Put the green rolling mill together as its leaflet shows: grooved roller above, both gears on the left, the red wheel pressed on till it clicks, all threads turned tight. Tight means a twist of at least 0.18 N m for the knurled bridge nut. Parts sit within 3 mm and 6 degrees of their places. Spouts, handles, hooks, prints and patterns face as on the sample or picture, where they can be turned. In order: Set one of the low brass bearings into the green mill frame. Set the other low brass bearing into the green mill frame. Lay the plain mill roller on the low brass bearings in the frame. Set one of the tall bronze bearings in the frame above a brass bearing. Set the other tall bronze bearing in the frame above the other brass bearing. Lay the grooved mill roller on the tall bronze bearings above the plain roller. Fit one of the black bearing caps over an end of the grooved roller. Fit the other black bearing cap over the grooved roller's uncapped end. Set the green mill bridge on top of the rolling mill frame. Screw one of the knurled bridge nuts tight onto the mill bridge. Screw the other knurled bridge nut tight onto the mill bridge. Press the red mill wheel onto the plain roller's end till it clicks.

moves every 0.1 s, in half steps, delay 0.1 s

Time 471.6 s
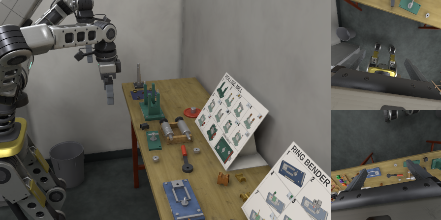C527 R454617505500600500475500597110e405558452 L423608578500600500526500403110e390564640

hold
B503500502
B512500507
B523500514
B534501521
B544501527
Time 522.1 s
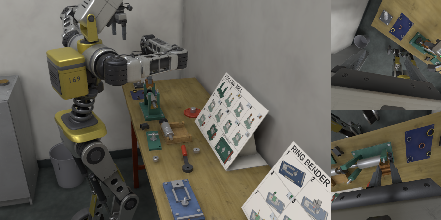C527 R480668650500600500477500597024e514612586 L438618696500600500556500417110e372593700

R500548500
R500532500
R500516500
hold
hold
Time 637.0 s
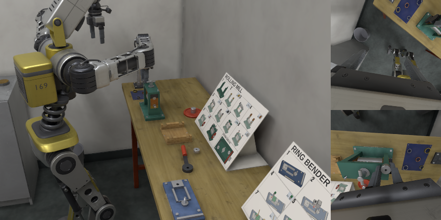C527 R474664649501600500457500590027e479606577 L412618678500600500556500417110e346593683

R501500502500538500500
R500500500500542500500
R498500501502566499500
R500500500502592499500
R500500500500580500500
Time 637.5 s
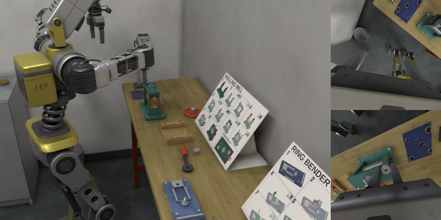C527 R474664649502600500511500599027e479606577 L412618678500600500556500417110e346593683

R500500500500462500500
R500500500500430500500
R500500500
hold
hold
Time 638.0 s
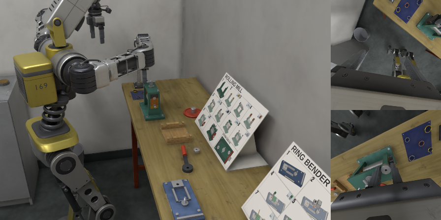C527 R474664649501600500494500600026e479606577 L412618678500600500556500417110e346593683

R500500500500506500500
R500500500500512500500
R500500500500516500500
R500500500500516500500
hold
R500500500500504500500
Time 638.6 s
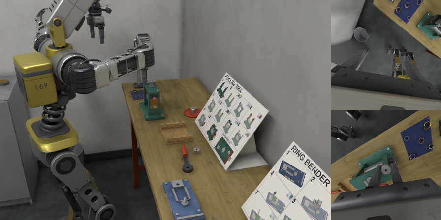C527 R474664649501600500503500600026e479606577 L412618678500600500556500417110e346593683

hold
hold
R500500500500502500512
hold
hold
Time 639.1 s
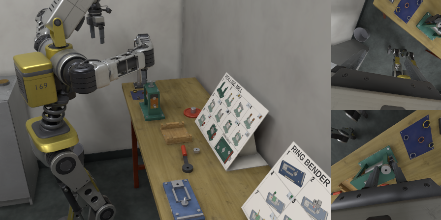C527 R474664649501600500505500600038e479606577 L412618678500600500556500417110e346593683

hold
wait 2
R500500500500526500496
R500500500500546500481
R500500500500532500500
R500500500500512500500
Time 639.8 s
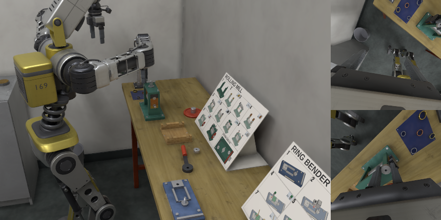C527 R474664649501600500526500597026e479606577 L412618678500600500556500417110e346593683

hold
R502500499500502500492
R502500499500510500500
R502500499500520500500
R499500498500524500500
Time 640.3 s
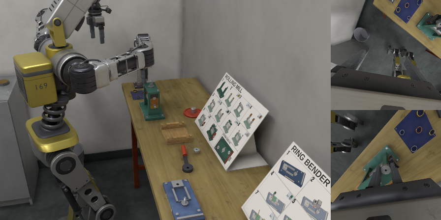C527 R474664649501600500532500595026e479606577 L412618678500600500556500417110e346593683

R499500498502526499500
R499500498500526500500
R499500498500526500500
R499500498
R499500498500508500500
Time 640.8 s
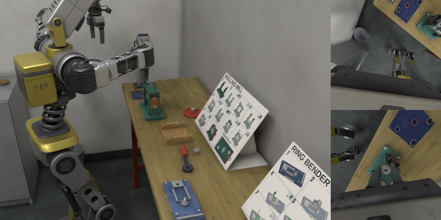C527 R474664649502600500549499587026e479606577 L412618678500600500556500417110e346593683

hold
hold
R500500500500500500500
hold
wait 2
R500500500500500500512
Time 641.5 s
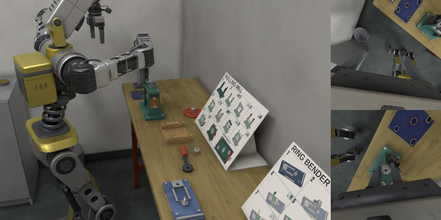C527 R474664649501600500550499586026e479606577 L412618678500600500556500417110e346593683

hold
hold
hold
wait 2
R499476498500500500510
R504454493500502500500
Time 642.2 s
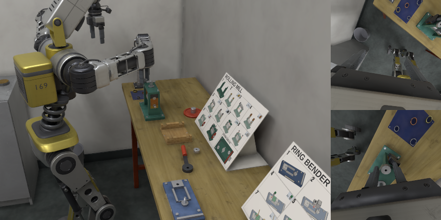C527 R474662649502600500550499586048e479605577 L412618678500600500556500417110e346593683

R518442470500512500500
R531442445500524500500
R541462429500532500500
R544488424501536502500
R543504427501538502500
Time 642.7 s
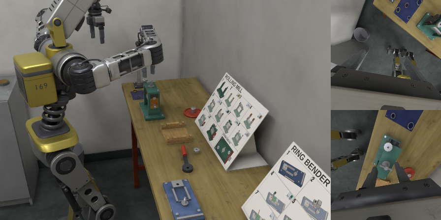C527 R483651634501600501569499573048e491598562 L412618678500600500556500417110e346593683

R540510432500538500500
R537514437498538501500
R536516439498536501500
R535518441500536500500
R533516444500538500500
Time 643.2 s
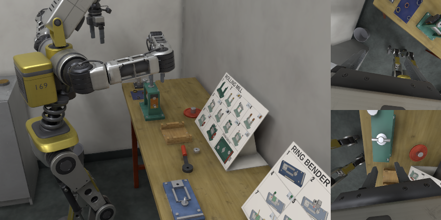C527 R493654616501600500590498544048e500600544 L412618678500600500556500417110e346593683

R531516445500538500500
R532516446500538500500
R532516446501538502500
R530516447501536502500
R531516449498536501500
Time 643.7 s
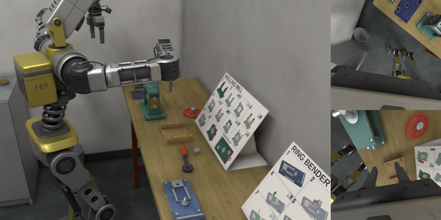C527 R502659601501600501600499509048e504602529 L412618678500600500556500417110e346593683

R531514449498538501500
R530514447500538500500
R530514447500538500500
R531516449500538500500
R531516449500536500500
